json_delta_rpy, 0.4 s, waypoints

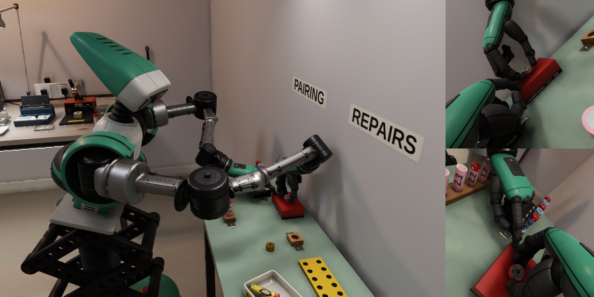R 615 -91 853, 1 -1 -100, -33 94 -1, 31, tips 15 24 125, 24 69 126, 6 70 125, -10 41 66, -21 40 59. L 530 -28 816, 39 -8 -92, -90 16 -40, 0, tips 33 -78 94, 29 -109 121, 5 -40 65, -10 -38 58, -22 -37 54. Base. Camera 368 -998 1402, 5 92 -39, 100 -5 -1

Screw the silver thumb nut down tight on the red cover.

{"right": {"position": {"x": 0.9, "y": 0.2, "z": -0.7}, "rotation": {"roll": -0.2, "pitch": 0.0, "yaw": -0.2}, "grip": 0.19, "thumb": {"thumb_x": 0.1, "thumb_y": 7.0, "thumb_z": 0.0}, "index": {"index_x": 0.0, "index_y": -7.0, "index_z": 0.1}, "middle": {"middle_x": 0.0, "middle_y": -5.0, "middle_z": 0.0}, "ring": {"ring_x": 0.0, "ring_y": -0.2, "ring_z": -0.8}, "little": {"little_x": -0.1, "little_y": 0.1, "little_z": -0.6}}, "left": {"position": {"x": -0.7, "y": 0.7, "z": -4.6}, "rotation": {"roll": 0.4, "pitch": 1.1, "yaw": 0.0}, "thumb": {"thumb_x": 0.0, "thumb_y": 0.1, "thumb_z": 0.0}, "index": {"index_x": -0.8, "index_y": 8.6, "index_z": 2.8}, "middle": {"middle_x": 0.0, "middle_y": 0.0, "middle_z": -0.1}, "ring": {"ring_x": 0.0, "ring_y": -0.1, "ring_z": -0.1}, "little": {"little_x": 0.2, "little_y": 0.0, "little_z": -0.1}}, "base": {"forward": 0.2, "left": -0.1, "turn_left": 0.0}}
